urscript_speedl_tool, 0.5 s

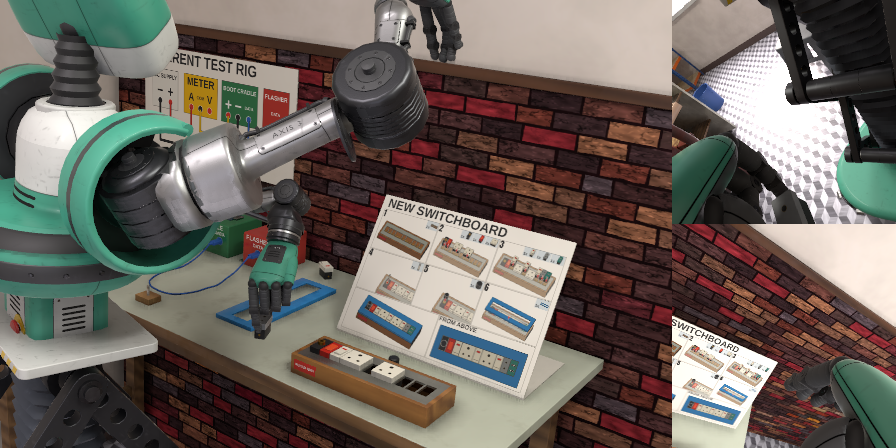R 121 137 1283, 0 100 0, 80 0 60, 96, tips 15 -12 123, 21 106 124, 4 106 125, -13 107 122, -28 104 102. L -90 617 1344, 0 100 0, 23 0 97, 25, tips 15 -18 124, 14 -72 125, 7 -45 62, -10 -42 56, -22 -41 51. Base. Camera 744, 2 31 95, 100 -6 0

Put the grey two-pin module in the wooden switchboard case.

speedl(in_tool([0.000, 0.000, 0.000, 0.00, 0.00, 0.00]), a=5) # right
rq_move(0) # right
set_thumb([0.000, 0.000, 0.000]) # right
set_index([0.000, 0.000, 0.000]) # right
set_middle([0.000, 0.000, 0.000]) # right
set_ring([0.000, 0.000, 0.000]) # right
set_little([0.000, 0.000, 0.000]) # right
speedl(in_tool([-0.147, -0.114, 0.000, 0.02, -0.01, 0.73]), a=5) # left
rq_move(230) # left
set_thumb([0.000, 0.000, 0.000]) # left
set_index([0.000, 0.000, 0.000]) # left
set_middle([0.000, 0.000, 0.000]) # left
set_ring([0.000, 0.000, 0.000]) # left
set_little([0.000, 0.000, 0.000]) # left
set_base([0.000, 0.000, 0.000])
